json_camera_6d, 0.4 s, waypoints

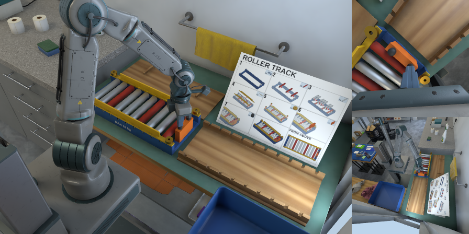R 15 21 1118, -1 71 70, 26 68 -68, 0. Base. Camera 912, 1 -71 -70
{"arm": {"position": [0.015, 0.021, 1.118], "rotation": [0.966, -0.176, 0.191, 0.259, 0.681, -0.685], "gripper": 0.000}, "base": [0.000, 0.000, 0.000]}

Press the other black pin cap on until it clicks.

{"arm": {"position": [0.015, 0.033, 1.129], "rotation": [0.966, -0.175, 0.193, 0.260, 0.680, -0.686], "gripper": 0.000}, "base": [0.000, 0.000, -0.001]}
